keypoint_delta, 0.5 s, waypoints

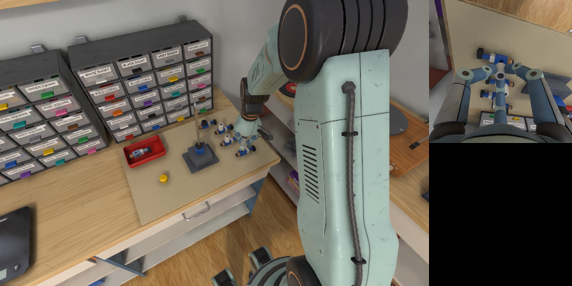R 114 617 486, -1 100 1, -98 0 -21, 16, tips 0 -16 146, 14 8 146, -13 8 147. Base. Head -28 52. Camera 693, 0 78 62, 100 0 0

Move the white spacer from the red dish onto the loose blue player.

R500508498486500498515501504t500506497i491495495m510494495 B500500500
